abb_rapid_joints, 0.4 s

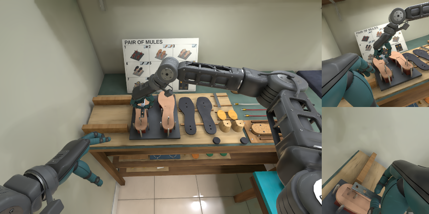R joints 74 70 -75 103 95 -54 -17, 557 -298 1017, 2 2 -100, 71 70 3, 4, tips 18 32 107, 18 59 109, 6 45 65, -10 42 57. L joints 36 7 -28 120 50 -93 20, 437 -51 1107, -14 -39 -91, -70 69 -18, 96, tips 15 12 123, 21 -106 124, 4 -106 125, -13 -107 122. Torso joints 362. Head -46 50. Camera 213 -56 1522, 44 -46 -77, -72 -69 0
T_ROB_R: MoveAbsJ [74.3,70.4,-75.3,102.6,95.4,-53.8,-16.6], vmax, fine, tool0;
T_ROB_R: g_MoveTo 4.3;
T_ROB_R: Set_thumb [17.6,32.4,106.9];
T_ROB_R: Set_index [18.3,58.7,108.8];
T_ROB_R: Set_middle [6.3,44.6,64.7];
T_ROB_R: Set_ring [-10.0,42.0,57.0];
T_ROB_L: MoveAbsJ [36.0,7.0,-28.2,120.2,49.9,-93.1,19.5], vmax, fine, tool0;
T_ROB_L: g_MoveTo 96.0;
T_ROB_L: Set_thumb [15.0,12.0,123.1];
T_ROB_L: Set_index [21.1,-105.7,124.2];
T_ROB_L: Set_middle [4.0,-106.2,125.3];
T_ROB_L: Set_ring [-12.5,-106.9,121.5];
Set_torso [362.0];
Set_head [-46.4,50.3];

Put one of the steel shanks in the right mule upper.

T_ROB_R: MoveAbsJ [74.4,68.7,-75.4,102.0,94.1,-53.6,-15.1], vmax, fine, tool0;
T_ROB_R: g_MoveTo 0.0;
T_ROB_R: Set_thumb [17.6,35.6,104.8];
T_ROB_R: Set_index [19.2,53.3,106.2];
T_ROB_R: Set_ring [-10.0,42.0,56.9];
Set_head [-46.3,50.3];
